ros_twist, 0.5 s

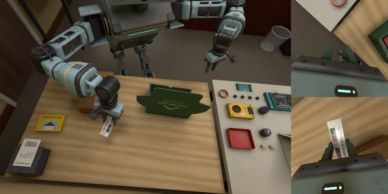R 592 -316 137, 22 -18 -96, -65 -76 -1, 39. L 487 311 128, 14 1 -99, 8 -100 0, 36. Base. Camera 852 -280 805, -42 22 -88, 37 93 5

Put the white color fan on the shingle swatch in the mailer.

right_twist: {linear: {x: -0.230, y: 0.137, z: -0.001}, angular: {x: 0.01, y: 0.00, z: -0.61}}
right_gripper: {position: 0.032}
left_twist: {linear: {x: 0.000, y: 0.000, z: 0.000}, angular: {x: 0.00, y: 0.00, z: 0.00}}
left_gripper: {position: 0.036}
cmd_vel: {linear: {x: 0.000, y: 0.000}, angular: {z: 0.000}}
